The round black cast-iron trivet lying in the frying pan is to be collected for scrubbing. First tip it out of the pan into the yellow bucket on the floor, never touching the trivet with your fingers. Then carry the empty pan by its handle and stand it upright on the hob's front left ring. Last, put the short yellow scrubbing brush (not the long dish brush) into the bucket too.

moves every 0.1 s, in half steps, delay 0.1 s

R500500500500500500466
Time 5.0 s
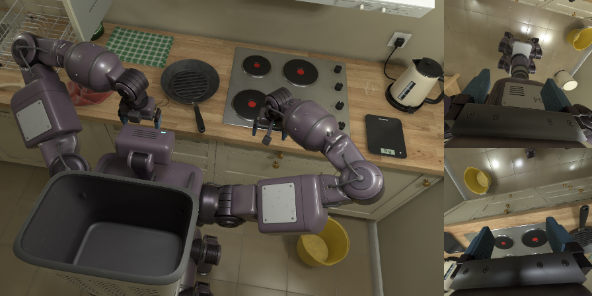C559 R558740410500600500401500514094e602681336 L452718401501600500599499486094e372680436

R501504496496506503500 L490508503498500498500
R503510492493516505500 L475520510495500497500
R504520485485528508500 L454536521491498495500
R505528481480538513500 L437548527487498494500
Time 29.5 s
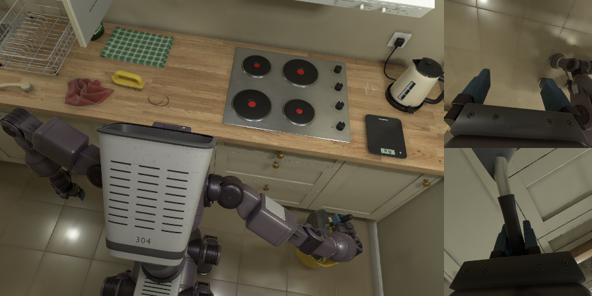C559 R670888388488530595406466498021e607821339 L336896410500600500599500486094e323767430

hold
R500496498501500504500
R498488500 L500494502
R499478504e499484492 L501482504502500500500e499478490
R501462504503500504500e499472492 L499470506e495464477
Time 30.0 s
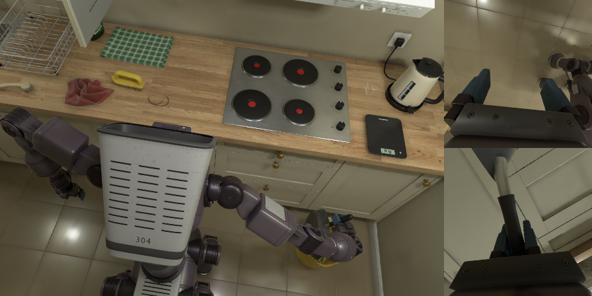C559 R670887388488530595406466498021e607820338 L337895410500600500599500486094e323765429

R500450502e500462488 L499458504502500500500e494452471
R498444500502500502500e501450480 L498450502502500500500e498444474
R499444504e501450482 L498450500e497444468
R500452500e500462488 L498458498e491454463
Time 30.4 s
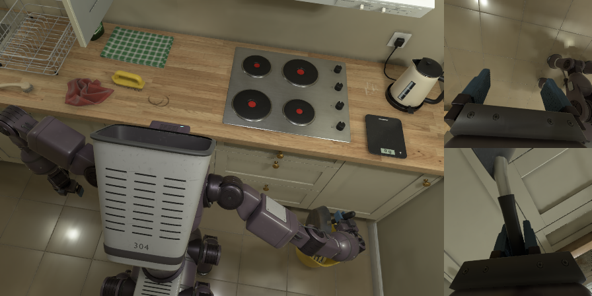C559 R671876389488528595406466498021e607810335 L337886411500600503599500486094e322753423

R500458500501500504500e499466490 L500462500e490458459
R498458500e498466488 L500462498500500500500e490460459
R498456498503500504500e498464488 L500460500e490460459
R500458498e498464488 L498462498e488462457
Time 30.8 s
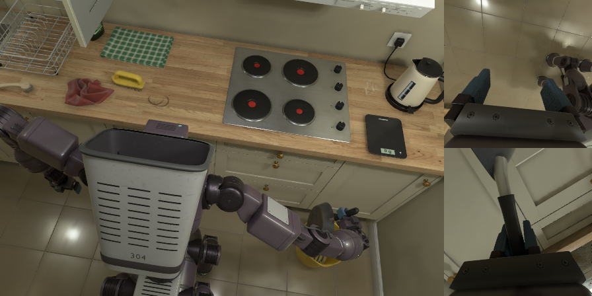C559 R671868389488527595406466497021e607803332 L337877411500600503599500486094e320744414

R500462500e499468490 L500468500e488468459
R500462500e498468488 L500468500e489470463
R500464498e499472490 L497470496e488472461
R500464498e499470490 L498468498e488472459
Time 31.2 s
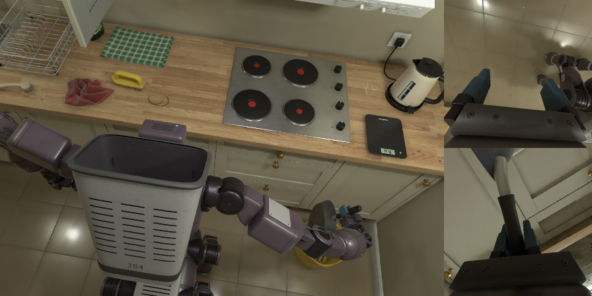C559 R671860389488527596406466497021e607797330 L337869411500600503599500486094e318737406

R498466500e499470490 L500470500e488474459
R498462500e497468490 L500466498e488472459
R499460496498500502500e497466490 L499464494498500500500e488472457
R499460496e497464490 L497464492e487474451
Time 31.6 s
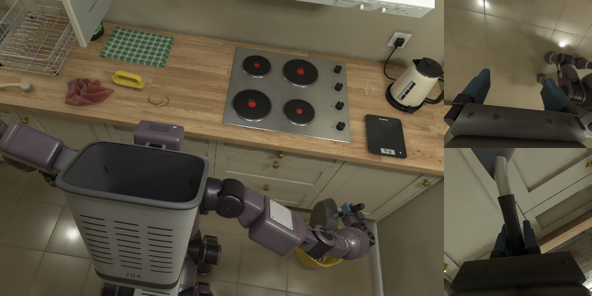C559 R670853389488527595406466497021e606790328 L337862411500600503599500486094e315731397

R497460496499500504500e497464490 L499464494496500501500e484478446
R497466496499500504500e495470495 L499470492e482486444
R499476496499500504500e495478507 L498482486e482500446
R499488494497500505500e495490509 L498496486494500501500e487508465
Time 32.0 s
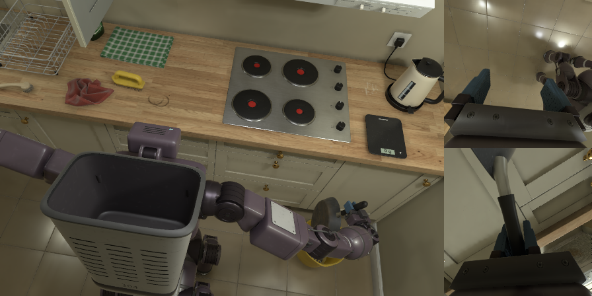C559 R670846388488529595406466498021e606784328 L337854411500600503599500486094e312728386

R500496498e497498507 L499502496496500501500
hold
R500496502
hold
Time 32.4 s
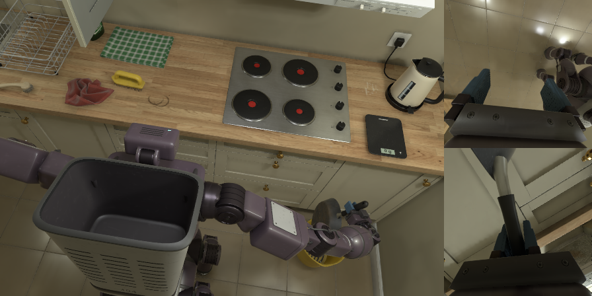C559 R670846388488530595406465499021e605784329 L337854410500600500599500486094e312729384

R498492498
R500478498500500500500
R502454500500500498500
R503430495499498492500
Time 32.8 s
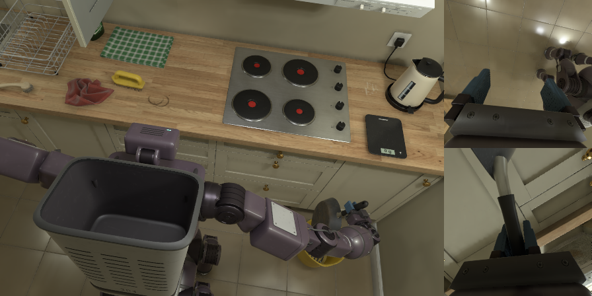C559 R671843388488530595406467499021e606780324 L337854410500600500599500486094e312728384

R501414492498498486500
R494414487497496476500
R483424482497492466500
R476440475496490460500
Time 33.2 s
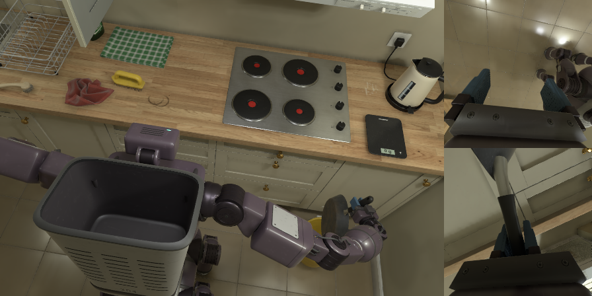C559 R670827386491533594402482497021e608763310 L337854410500600500599500486094e312728384

R474452471498490458500
R474458471498492456500
R474460471499492454500
R472458474499490454500
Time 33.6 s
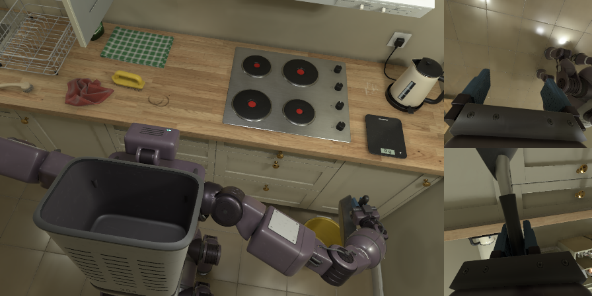C559 R665818380497537593401515491021e604753296 L337854410500600500599500486094e312728384

R470454476501490451500
R469452480501490451500
R466450485501488451500
R462448491503488451500
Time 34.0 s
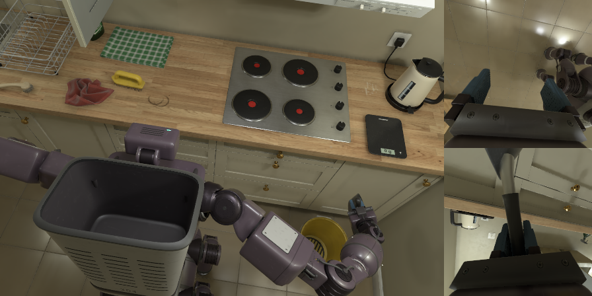C559 R658809376504537593413547485021e596748284 L337854410500600500599500486094e312728384

R461444495503488451500
R459440498505486451500
R456438504505484451500
R453436509507484449500
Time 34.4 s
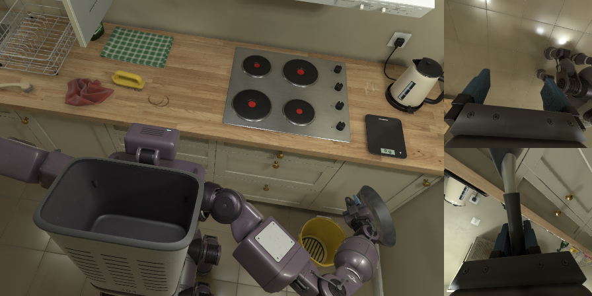C559 R650797375506534594435573478023e589746275 L337854410500600500599500486094e312728384

R449430513509484446500
R446428518509484448500
R441430523509482448500
R433434530511478450500
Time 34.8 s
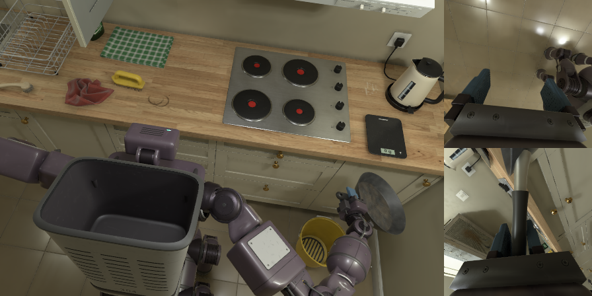C559 R639783378505528596465590476031e582745269 L337854410500600500599500486094e312728384

R426438535513476452500
R415444544514472456500
R404454552514466460500
R397470559513462466500
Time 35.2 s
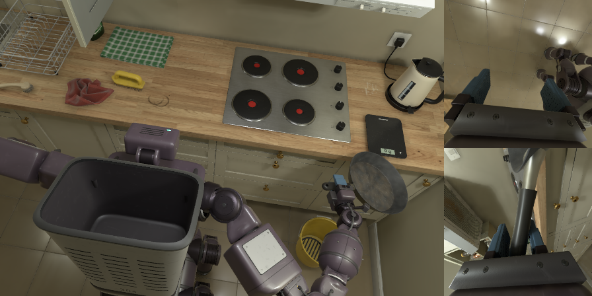C559 R622771387494520598495598480035e581749268 L337854410500600500599500486094e312728384

R392486566512460472500
R390498568511458478500
R390502568510458482500
R392502568508460485500
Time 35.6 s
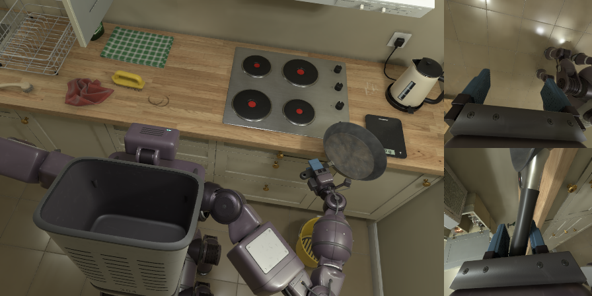C559 R598770401467516593513598488037e589753277 L337854410500600500599500486094e312728384

R392500568508460487500
R392498568510458488500
R394496565511458490500
R394492565511460492500
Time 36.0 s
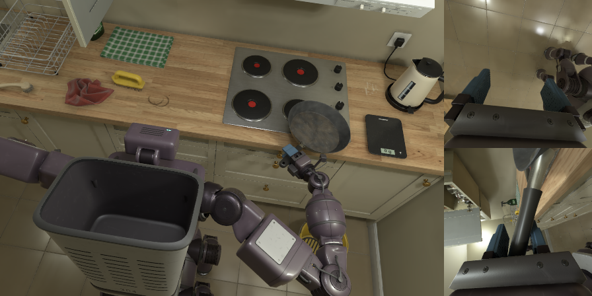C559 R575770416440515579519598495039e603755296 L337854410500600500599500486094e312728384

R396490565511460492500
R405494560509464493500e547488619
R422502549509470495500e536480608
R433510542509474495500e524496596
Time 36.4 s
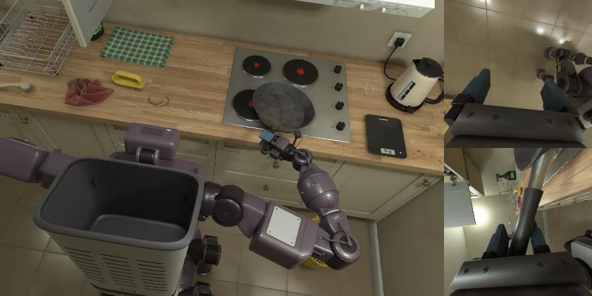C559 R554770429420515558520598502039e613752321 L336854410500600500599500486094e312728385

R443518536511478494500e512520587
R448530534512480496500e507534576
R462538530510486497500e500540559
R475534520510492497500e497538537
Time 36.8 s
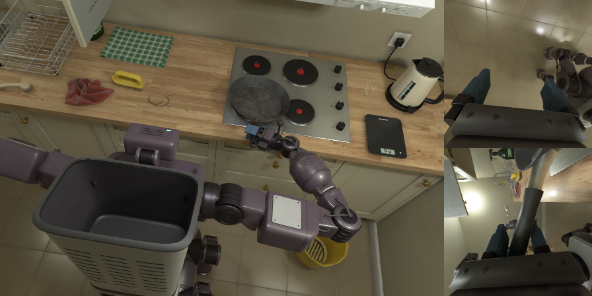C559 R541775436411515543519598506040e616756339 L337854410500600500599500486094e311729384

R489518508e496530513
R496506503508498499500e497518505
R500500500508498499500e498510498
R500498500510498499500e498510498
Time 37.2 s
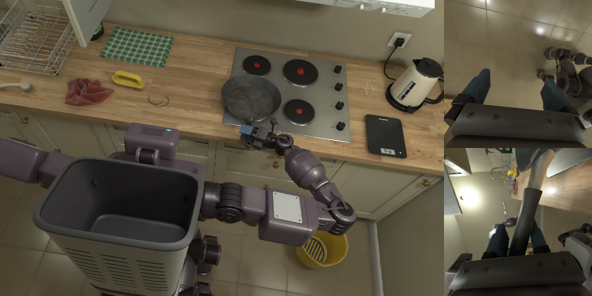C559 R539779438410515541520598508039e615758341 L336854410500600500599500486094e311728384

R500496500512500498500e497512496
R500496500e497512496
R500496500514500498500e497512496
Re497512496
